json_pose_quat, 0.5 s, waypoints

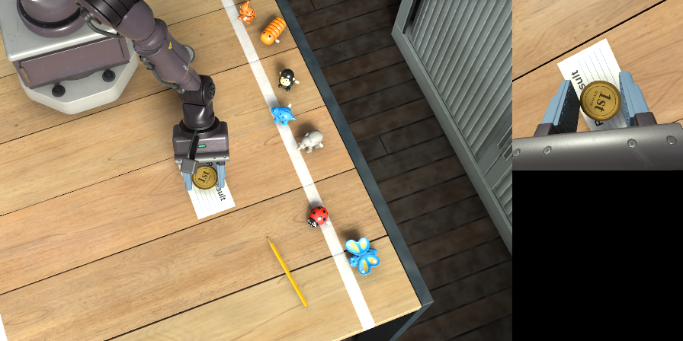R 340 166 751, 52 -12 -85, -24 -97 -1, 47. Camera 852 85 1967, -37 13 -92, 31 95 1
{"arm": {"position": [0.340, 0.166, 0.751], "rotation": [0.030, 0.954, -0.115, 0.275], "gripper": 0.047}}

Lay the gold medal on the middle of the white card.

{"arm": {"position": [0.344, 0.165, 0.742], "rotation": [0.030, 0.955, -0.112, 0.274], "gripper": 0.037}}
